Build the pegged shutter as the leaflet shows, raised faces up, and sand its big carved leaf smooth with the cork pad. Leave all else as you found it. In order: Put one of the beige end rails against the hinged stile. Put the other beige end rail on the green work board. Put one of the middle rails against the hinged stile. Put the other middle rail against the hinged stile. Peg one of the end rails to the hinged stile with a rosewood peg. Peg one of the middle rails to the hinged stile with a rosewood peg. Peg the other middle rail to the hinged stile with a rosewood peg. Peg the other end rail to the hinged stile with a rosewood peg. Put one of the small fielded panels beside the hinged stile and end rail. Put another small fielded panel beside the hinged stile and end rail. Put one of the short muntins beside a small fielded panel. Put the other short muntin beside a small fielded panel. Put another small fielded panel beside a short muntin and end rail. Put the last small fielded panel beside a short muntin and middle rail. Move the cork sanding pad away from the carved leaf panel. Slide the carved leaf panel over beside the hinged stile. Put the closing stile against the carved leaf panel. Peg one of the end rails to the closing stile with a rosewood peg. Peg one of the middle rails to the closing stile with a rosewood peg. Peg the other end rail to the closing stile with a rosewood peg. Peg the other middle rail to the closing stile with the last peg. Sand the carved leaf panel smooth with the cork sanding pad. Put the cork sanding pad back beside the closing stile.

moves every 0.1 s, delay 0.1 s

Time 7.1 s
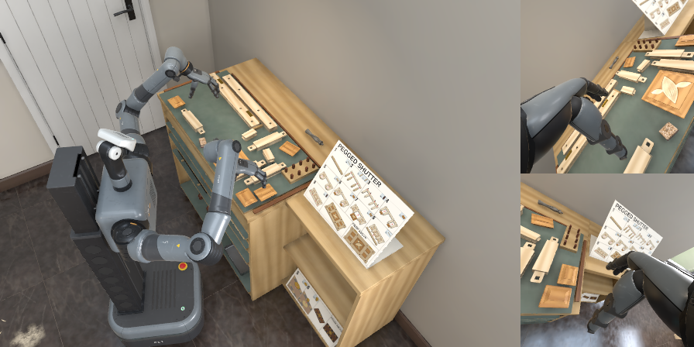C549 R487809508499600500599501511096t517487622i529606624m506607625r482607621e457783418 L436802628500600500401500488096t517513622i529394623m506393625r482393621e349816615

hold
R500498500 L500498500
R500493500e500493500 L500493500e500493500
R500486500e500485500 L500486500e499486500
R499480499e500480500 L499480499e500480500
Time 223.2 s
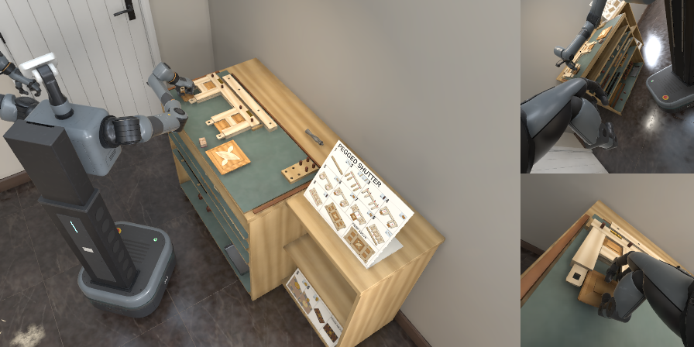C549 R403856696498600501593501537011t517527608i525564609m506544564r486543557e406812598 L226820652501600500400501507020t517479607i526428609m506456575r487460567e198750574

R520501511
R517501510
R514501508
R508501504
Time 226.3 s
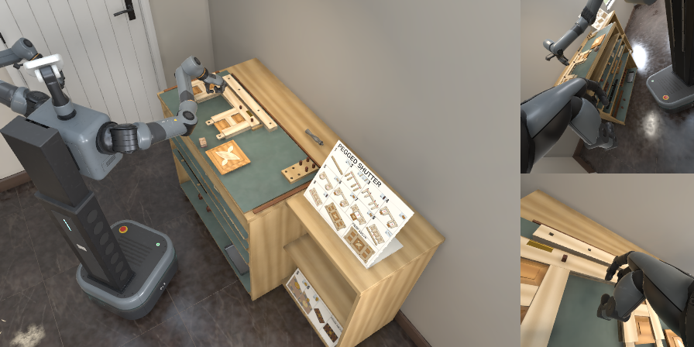C549 R448840675499600502599501515015t518525608i526568609m506544575r487540566e419803582 L254820669501600500404501529020t517479607i526428609m506456575r487460567e208750596

R500500499 L500500499500501500500 B500500427
B500500432
B500500440
B500500452
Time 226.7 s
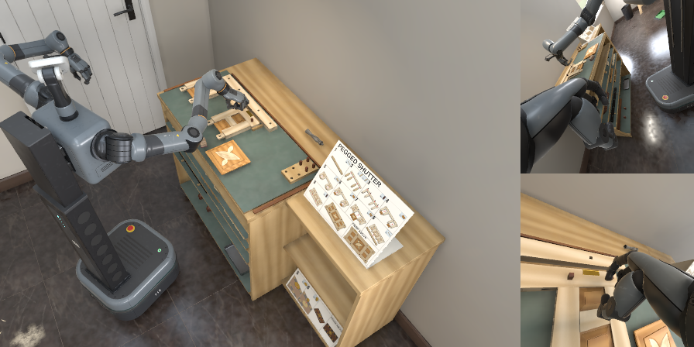C549 R474840644499600502600501494015t518525608i526568609m506544575r487540566e427803558 L284820678500600499413501549020t517479607i526428609m506456575r487460567e223750618

R498499501 B500500464
L498500500 B500500479
R499499502
R499499502 L498500500500499500500
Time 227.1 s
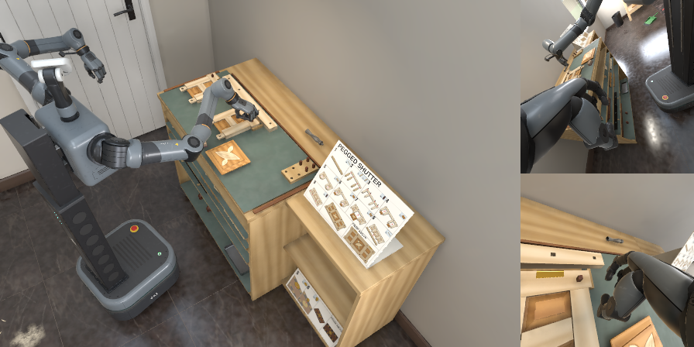C549 R484840628499600502599501484015t518525608i526568609m506544575r487540567e429803545 L297820680500600500418500557020t517479607i526428609m506456575r487460567e233750628

hold
hold
hold
hold
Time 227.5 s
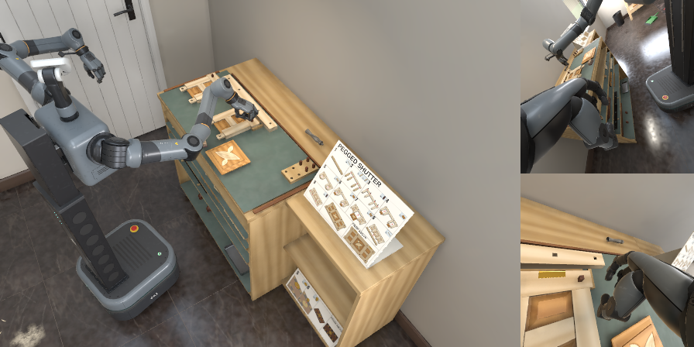C549 R483840629500600502599501485015t518525608i526568609m506544575r487540567e428802546 L296820680500600499417501556020t517479607i526428609m506456575r487460567e233750627

hold
Rt499496505i500506507m500500507
Rt499485513i501519515m500505525
Rt500475514i503531513m500529543
Rt500470508i502526506m500553540
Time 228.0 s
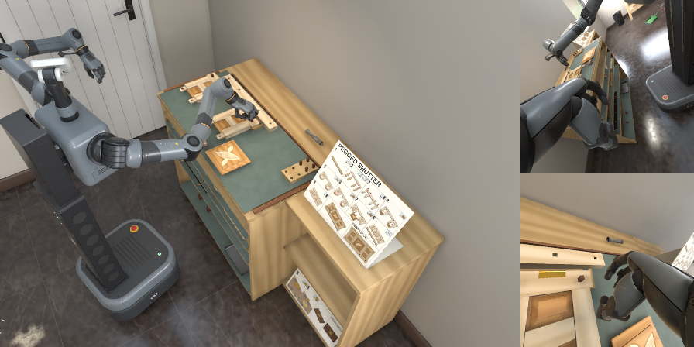C549 R483840629500600502599501485024t517520614i526576618m506543585r487540567e428802546 L296820680500600499417501556020t517479607i526428609m506456575r487460567e233750627

Rt500477501i502518499m500552522
Rm500535506
Rm500517500
Ri500501500
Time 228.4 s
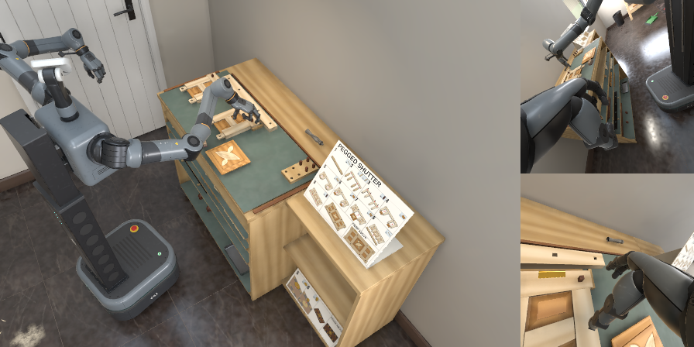C549 R483840629500600502599501485096t516489622i529605623m506600625r487540566e428802546 L296820680500600500417500556020t517479607i526428609m506456575r487460567e233750627

hold
hold
hold
hold
R486501494500496500500t500511502i500496501m500496500
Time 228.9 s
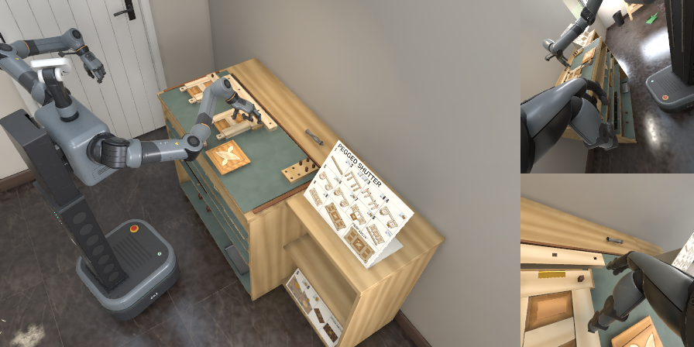C549 R483840629500600502599501485096t516488622i529606623m506607625r487540567e428802546 L296820680500600500417500556020t517479607i526428609m506456575r487460567e233750627

R471502487500493500500t500516502i499491502m500491500
R461503482499490500500t500517502i499489501m500489500
R457503480499489500500t500513500i499488500m500489500
R454504480499488500500t500512500i499490500m500489500e502515467
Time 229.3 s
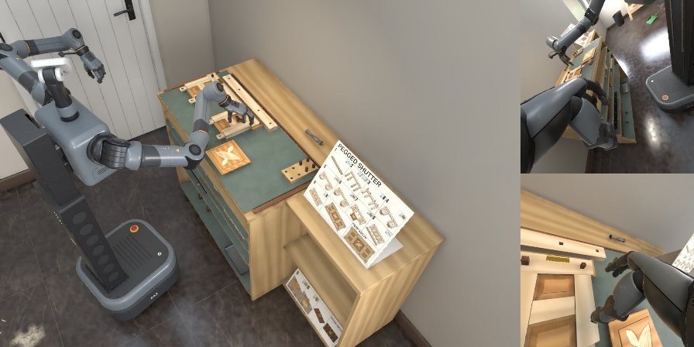C549 R473840625500600502600500494079t516502624i528597625m506599625r487540567e430808537 L296820680500600499417501556020t517479607i526428609m506456575r487460567e233750627

R454504480499488500500t500509500i499489500m500488500e501512469
R454504480499488500500t500508500i499489500m500488500e499511472
R454503480499488501500i499490500m500488500
R454503480498488501500i500502500m500500499
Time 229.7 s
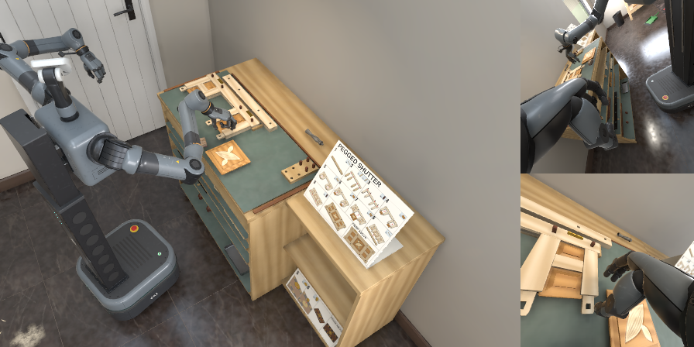C549 R453842616501600501599499512053t517514624i527583625m506584625r487540567e430814523 L296820680500600499417501556020t517479607i526428609m506456575r487460567e233750627

R456504481498489500500t501508499i500500499m500499499r500500498
R463504484499491500500t500498500i500499500m500499500r500500501
R470503487499492501500t501500500i500495500m500495500r500500499
R484501493t500498500i500498500m500499500r500500501
